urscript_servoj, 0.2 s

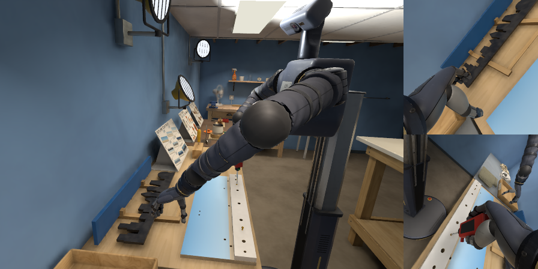R joints 27 76 -72 135 72 -41 -40, 241 -185 193, -1 -2 -100, -1 100 -2, 35, tips 5 19 123, 22 67 125, 5 73 126, -13 76 122, -28 67 109. L joints 76 51 -122 97 21 -27 78, 521 239 124, 0 0 -100, -94 34 0, 84, tips 15 3 124, 21 -96 125, 4 -96 125, -13 -97 122, -28 -97 106. Torso joints 930. Base. Camera 375 884 614, 7 -96 -27, -100 -8 4
servoj([0.4745, 1.3199, -1.2623, 2.3542, 1.2540, -0.7077, -0.7053]) # right
rq_move(161) # right
set_thumb([0.005, 0.019, 0.123]) # right
set_index([0.022, 0.067, 0.125]) # right
set_middle([0.005, 0.073, 0.126]) # right
set_ring([-0.013, 0.076, 0.122]) # right
set_little([-0.028, 0.067, 0.109]) # right
servoj([1.3197, 0.8848, -2.1272, 1.6937, 0.3626, -0.4729, 1.3541]) # left
rq_move(33) # left
set_thumb([0.015, 0.003, 0.124]) # left
set_index([0.021, -0.096, 0.125]) # left
set_middle([0.004, -0.096, 0.125]) # left
set_ring([-0.013, -0.097, 0.122]) # left
set_little([-0.028, -0.097, 0.106]) # left
set_torso([0.930])
set_base([0.000, 0.000, 0.0000])

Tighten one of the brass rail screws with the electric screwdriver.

servoj([0.4800, 1.3158, -1.2654, 2.3436, 1.2820, -0.7196, -0.7387]) # right
rq_move(200) # right
set_thumb([0.030, 0.061, 0.107]) # right
set_index([0.020, 0.052, 0.120]) # right
set_middle([0.004, 0.061, 0.122]) # right
set_ring([-0.013, 0.068, 0.120]) # right
servoj([1.3211, 0.8841, -2.1281, 1.6933, 0.3647, -0.4728, 1.3532]) # left
set_middle([0.004, -0.095, 0.125]) # left
set_ring([-0.013, -0.097, 0.121]) # left
set_little([-0.028, -0.096, 0.106]) # left
set_base([0.000, 0.000, -0.0006])
